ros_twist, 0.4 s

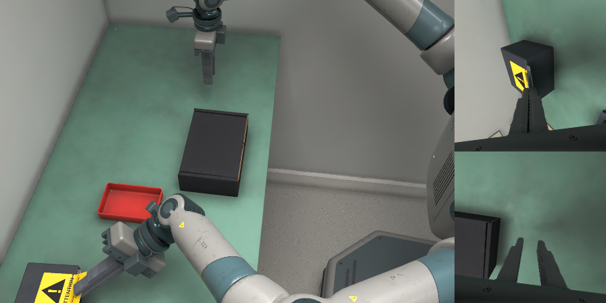R 720 -208 113, 0 0 -100, 9 -100 0, 27. L 820 424 93, 69 49 -53, -56 -9 -82, 0. Base. Camera 449 742 1029, 14 -60 -79, -97 -22 0

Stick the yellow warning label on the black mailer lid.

right_twist: {linear: {x: 0.000, y: 0.000, z: 0.000}, angular: {x: 0.00, y: 0.00, z: 0.00}}
right_gripper: {position: 0.027}
left_twist: {linear: {x: -0.005, y: -0.001, z: 0.012}, angular: {x: 0.00, y: 0.00, z: 0.00}}
left_gripper: {position: 0.000}
cmd_vel: {linear: {x: 0.000, y: 0.000}, angular: {z: 0.000}}
